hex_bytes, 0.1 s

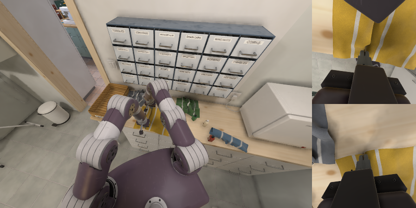R -40 798 593, 7 97 25, 97 -1 -23, 2. L -92 798 397, 4 99 16, 97 0 -23, 2. Base. Head -20 52. Camera 827, 0 78 62, 100 0 0

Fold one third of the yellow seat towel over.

81784F78B800800800F7781884177D800800800F78800800800800800
